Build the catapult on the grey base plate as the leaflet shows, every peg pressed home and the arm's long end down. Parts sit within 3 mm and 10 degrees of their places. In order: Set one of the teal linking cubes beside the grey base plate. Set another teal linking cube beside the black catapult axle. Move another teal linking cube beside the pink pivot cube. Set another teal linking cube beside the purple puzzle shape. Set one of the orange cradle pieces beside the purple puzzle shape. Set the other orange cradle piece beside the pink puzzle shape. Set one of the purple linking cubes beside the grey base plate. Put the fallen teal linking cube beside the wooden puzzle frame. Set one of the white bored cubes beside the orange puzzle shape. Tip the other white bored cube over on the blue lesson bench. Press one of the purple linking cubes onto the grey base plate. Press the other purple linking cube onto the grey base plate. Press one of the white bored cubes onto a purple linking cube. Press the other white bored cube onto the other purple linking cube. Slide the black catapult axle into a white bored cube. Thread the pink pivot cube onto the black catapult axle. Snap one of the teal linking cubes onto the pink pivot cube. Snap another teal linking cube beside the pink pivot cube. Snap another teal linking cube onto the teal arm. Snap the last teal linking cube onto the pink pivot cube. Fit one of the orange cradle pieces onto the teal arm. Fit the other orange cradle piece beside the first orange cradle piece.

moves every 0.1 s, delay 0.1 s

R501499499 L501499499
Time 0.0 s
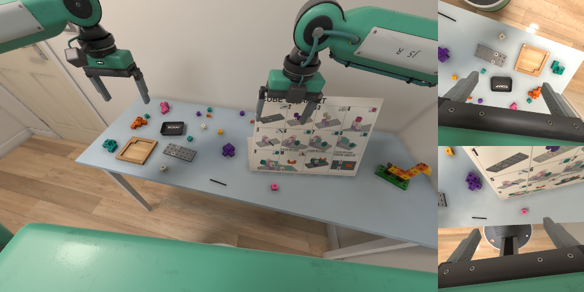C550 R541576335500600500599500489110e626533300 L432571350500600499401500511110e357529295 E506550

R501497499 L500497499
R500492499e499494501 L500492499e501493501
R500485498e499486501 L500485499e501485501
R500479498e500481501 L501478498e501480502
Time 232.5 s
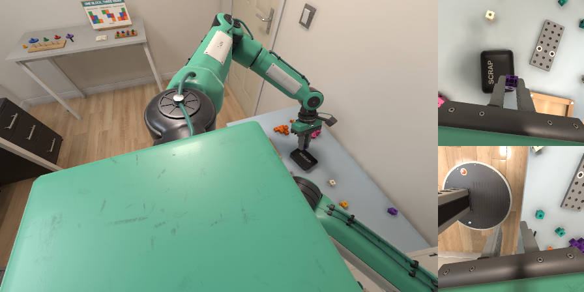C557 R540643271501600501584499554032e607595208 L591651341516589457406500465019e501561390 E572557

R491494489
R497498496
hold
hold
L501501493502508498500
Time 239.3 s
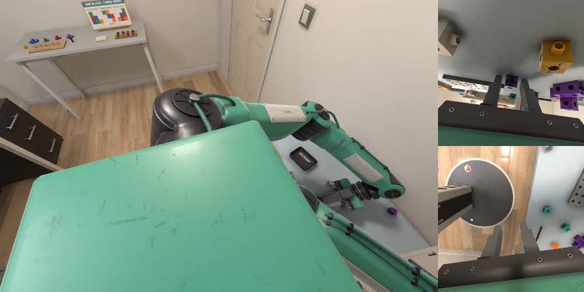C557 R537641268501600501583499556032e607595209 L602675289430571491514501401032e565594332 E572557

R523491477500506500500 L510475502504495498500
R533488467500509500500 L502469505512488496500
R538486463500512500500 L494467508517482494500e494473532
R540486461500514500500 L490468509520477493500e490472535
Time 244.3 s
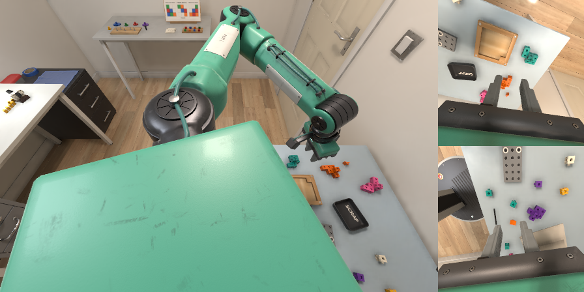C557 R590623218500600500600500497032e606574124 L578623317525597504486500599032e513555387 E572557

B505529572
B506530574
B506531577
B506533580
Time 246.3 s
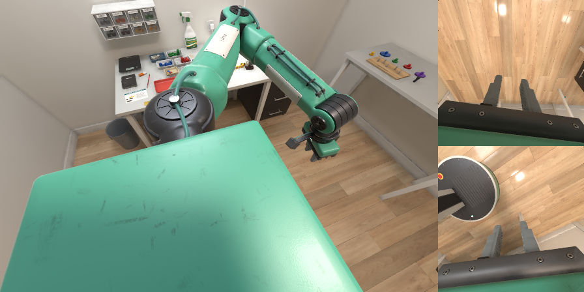C557 R590623218500600500600500497032e606574123 L578623317525597504486500599032e513555386 E572557

B505525562
B505523558
B504522554
B504520549
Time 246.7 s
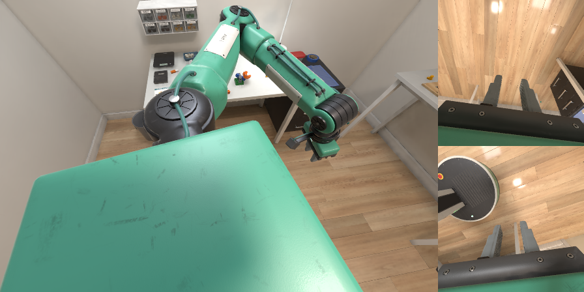C557 R590623218500600500600500497032e606574124 L578623317525597504486500599032e512555387 E572557

B504518545
B504516540
B503514534
B503511529
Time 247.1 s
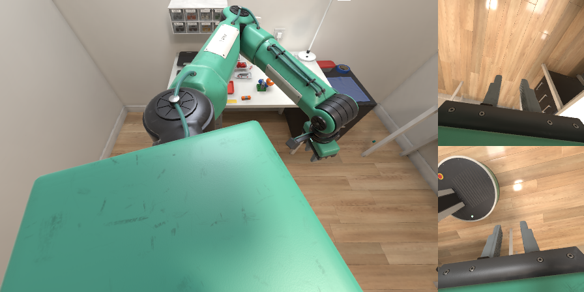C557 R590623218500600500600500497032e607574125 L578623317525597504486500599032e511555388 E572557

B502509523
B502507518
B501505513
B501503507
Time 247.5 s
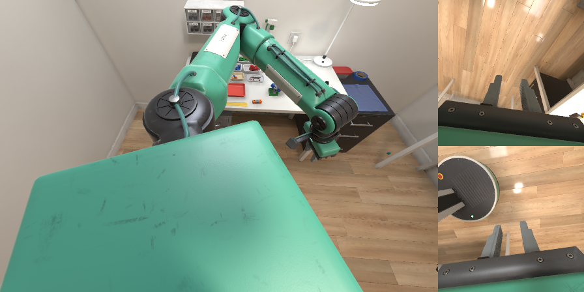C557 R590623218500600500600500497032e608574127 L578623317525597504486500599032e510555388 E572557

hold
hold
hold
hold
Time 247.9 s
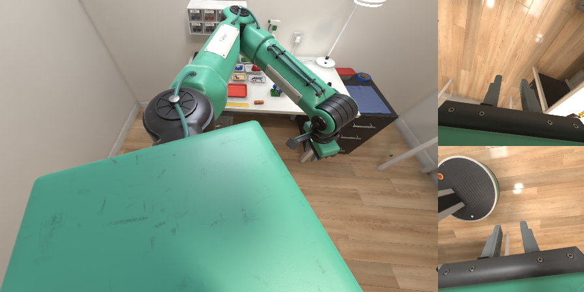C557 R590623218500600500600500497032e609574128 L578623317525597504486500599032e509555389 E572557

hold
E499500
E485494
E458481
E424466
E393453
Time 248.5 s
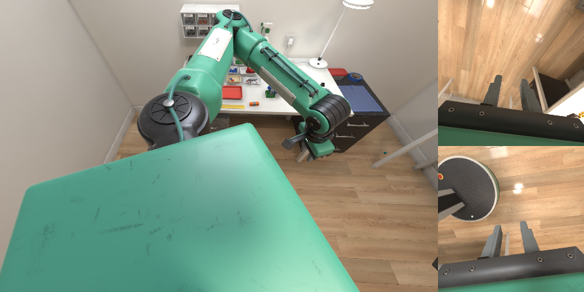C556 R591624224500600500600500504032e615575134 L572623321525597505480500598032e500556389 E568556

E374444
E369442
E380446
E405458
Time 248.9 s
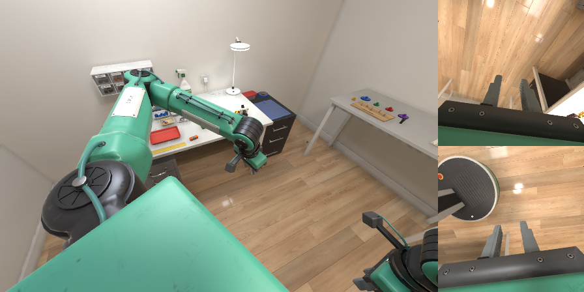C543 R584628266500600500586500551032e647579199 L521628343519597517436500576032e424560368 E540543

E441474
hold
hold
hold
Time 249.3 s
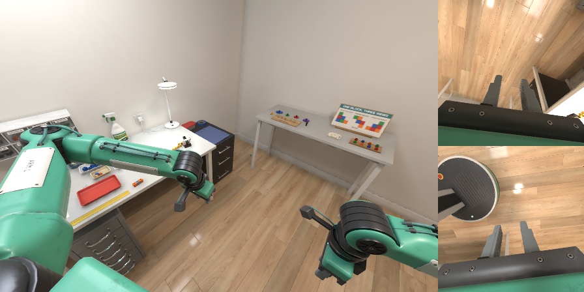C535 R567631291500600500565500576032e649582248 L483631343513597522414500551032e384563336 E521535

hold
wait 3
B501500500
B504501499
B507502498
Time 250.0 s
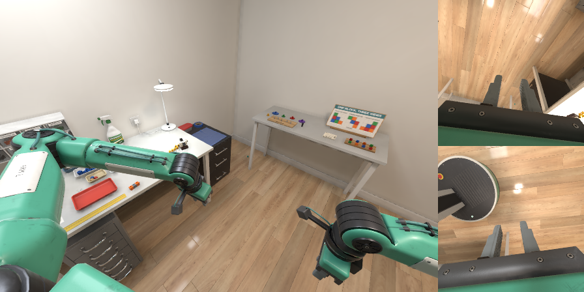C534 R566631292500600500564500577032e649582250 L481631343513597522414500550032e382563334 E520534

B510503497
B513504497
B516505496
B519506495
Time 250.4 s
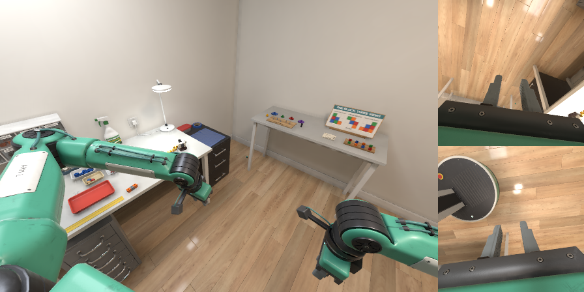C534 R566631292500600500564500577032e649582251 L482631343513597522414500550032e383563336 E520534

B522506494
B525507493
B527508492
B530509492
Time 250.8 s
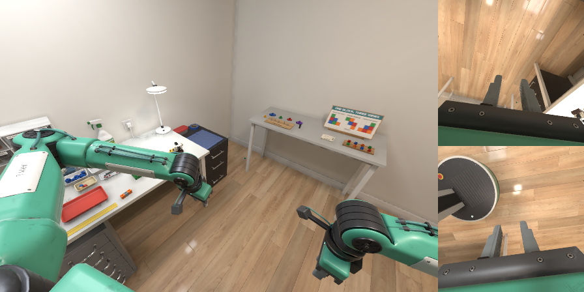C534 R566631292500600500564500577032e649582250 L482631343513597522414500550032e382563335 E520534

B533509491
B535510490
B537511489
B540512489
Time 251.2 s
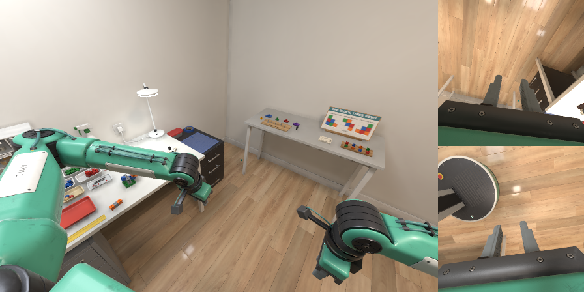C534 R566631292500600500564500577032e649582250 L482631343513597522414500550032e382563335 E520534

B543512489
B545513488
B547514487
B549514486
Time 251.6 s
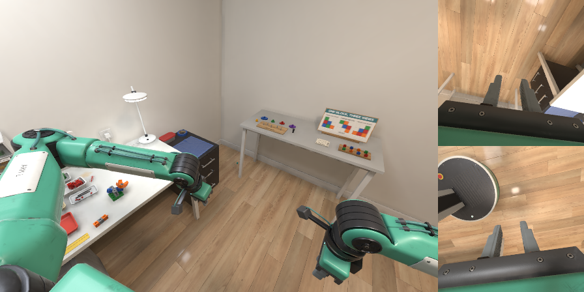C534 R566631292500600500564500577032e649582252 L482631343513597522414500550032e383563338 E520534

B551514486
B553515486
B555516485
B556516485
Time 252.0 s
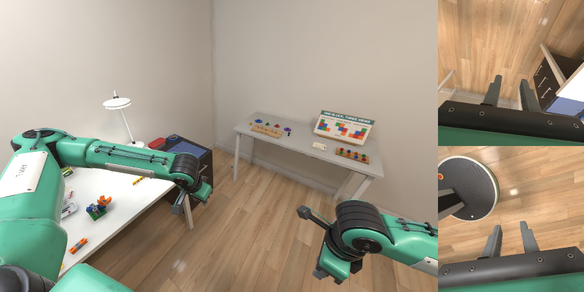C534 R566631292500600500564500577032e649582250 L482631343513597522414500550032e382563335 E520534

B558516484
B559517484
B560517483
B561517483
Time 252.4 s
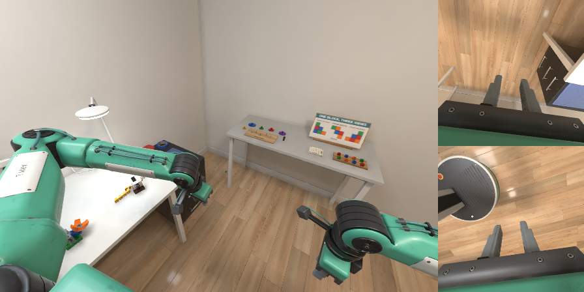C534 R566631292500600500564500577032e649582250 L482631343513597522414500550032e382563334 E520534

B563517483
B564518483
B564518483
B564518482
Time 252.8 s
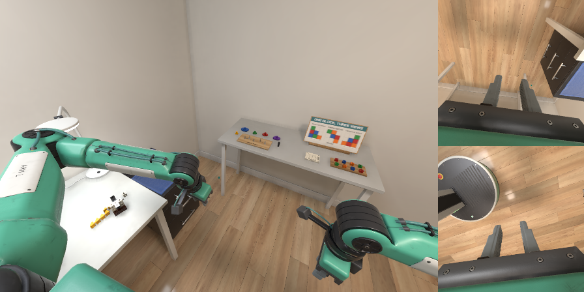C534 R566631292500600500564500577032e649582250 L482631343513597522414500550032e382563334 E520534

B565518482
B566519482
B565519482
B565518482
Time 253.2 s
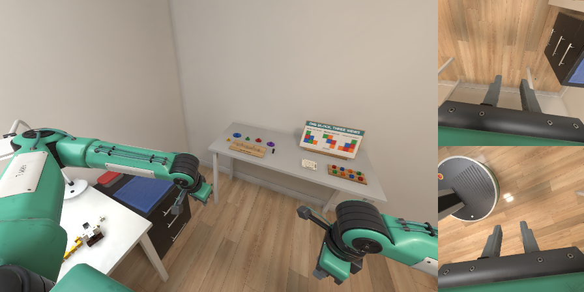C534 R566631292500600500564500577032e649582250 L481631343513597522414500550032e382563334 E520534

B566518482
B566518482
B565519482
B564518483
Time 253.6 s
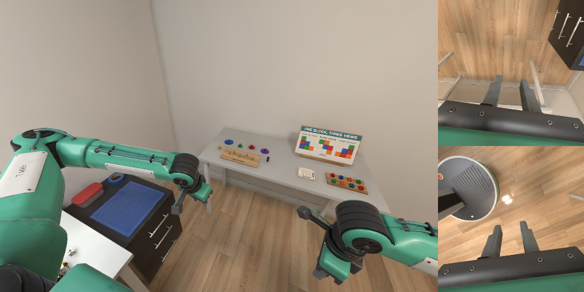C534 R566631292500600500564500577032e649582250 L482631343513597522414500550032e382563334 E520534

B563518483
B562517483
B562517483
B561517483
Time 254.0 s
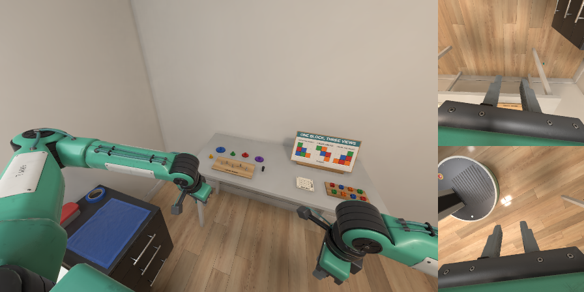C534 R566631291500600500564500577032e649582249 L482631343513597522414500550032e382563334 E520534

B559517483
B558517484
B557516485
B555516485
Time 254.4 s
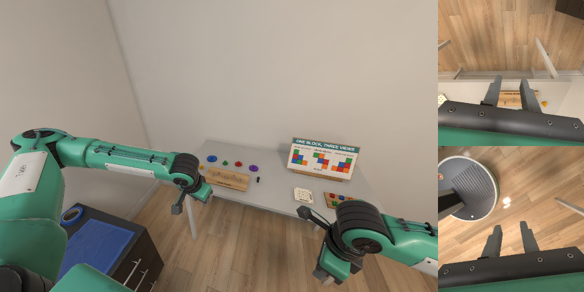C534 R566631291500600500564500577032e649582249 L481631343513597522414500550032e382563334 E520534

B553515485
B552515486
B549514487
B547514487
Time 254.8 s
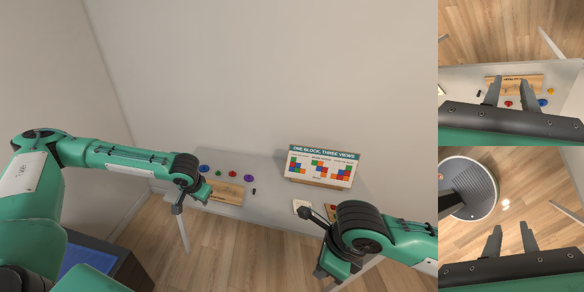C534 R566631291500600500564500577032e649582249 L481631343513597522414500550032e382563334 E520534

B546513487
B544512488
B541511489
B538511490
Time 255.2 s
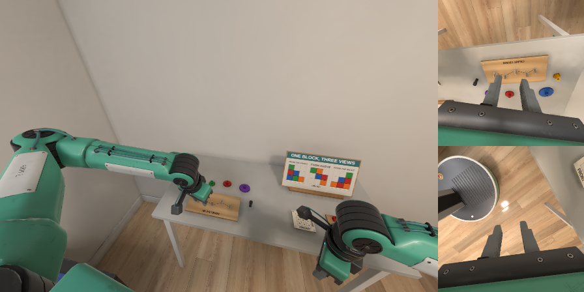C534 R566631291500600500564500577032e649582249 L481631343513597522414500550032e382563334 E520534

B535511490
B533510491
B531509491
B528508492
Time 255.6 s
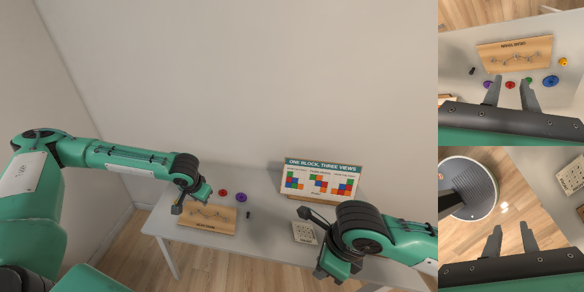C534 R566631291500600500564500577032e649582249 L481631343513597522414500550032e382563334 E520534

B526507493
B522506494
B519506495
B517505495
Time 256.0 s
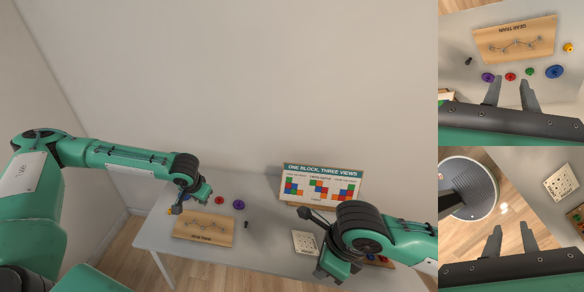C534 R566631291500600500564500577032e648582249 L481631343513597522414500550032e382563334 E520534

B514504496
B511503497
B508502498
B505502499
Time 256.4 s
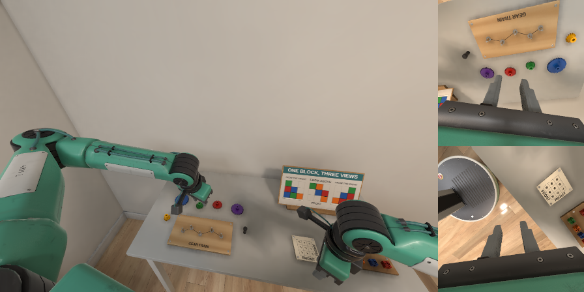C534 R566631291500600500564500577032e649582249 L481631343513597522414500550032e382563334 E520534

hold
hold
hold
hold
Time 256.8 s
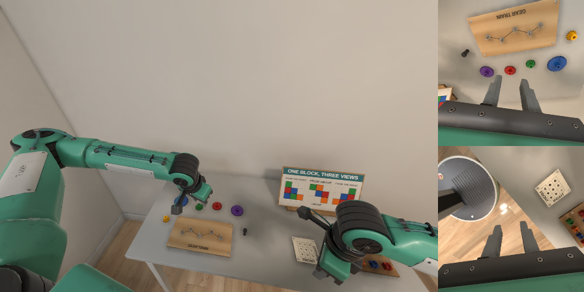C534 R566631291500600500564500577032e649582249 L481631343513597522414500550032e382563334 E520534

hold
hold
hold
hold
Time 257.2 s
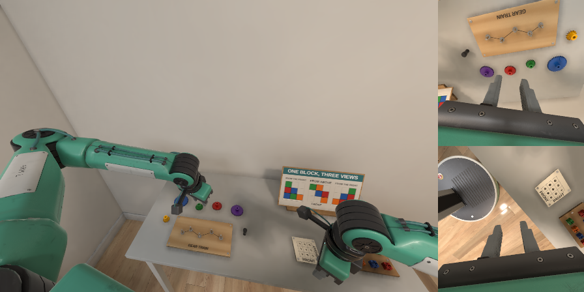C534 R566631292500600500564500577032e649582250 L481631343513597522414500550032e382563334 E520534

E508504
E532514
E564529
E591541
E601546
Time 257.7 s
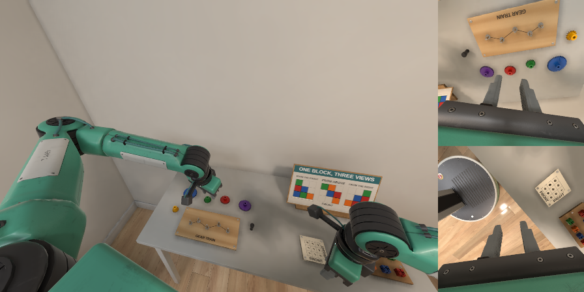C537 R573630284500600500572500569032e650581233 L495630344515597521420500560032e395562347 E527537

E591541
E562528
hold
hold
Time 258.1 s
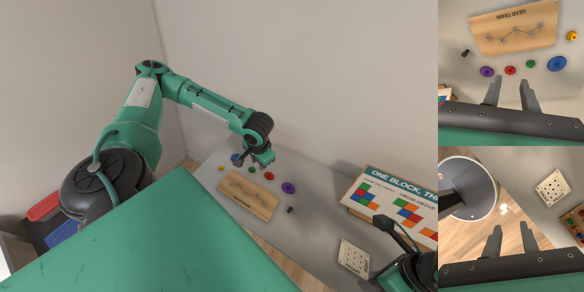C547 R589627253500600500593500536032e640577176 L539626339522597513449500586032e448558379 E549547

hold
hold
hold
hold
R509500491 L491500511500497500500
